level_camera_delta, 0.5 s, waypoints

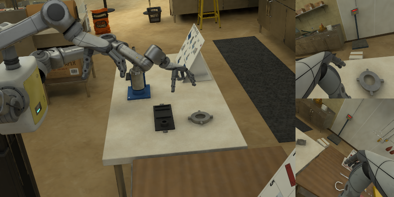R -182 405 1009, 0 100 0, 100 0 1, 104, tips 9 -10 133, 25 112 135, 7 113 135, -11 113 131. L 112 756 1600, 16 95 -27, -90 3 -43, 104, tips 9 10 133, 25 -109 136, 7 -112 136, -11 -44 71. Base. Camera 1794, -4 45 89, 100 10 0

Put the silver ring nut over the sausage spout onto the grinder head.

R500500499500500500500 L568581424487469496499t500500500i500497499m500500500r500500500 B500500500
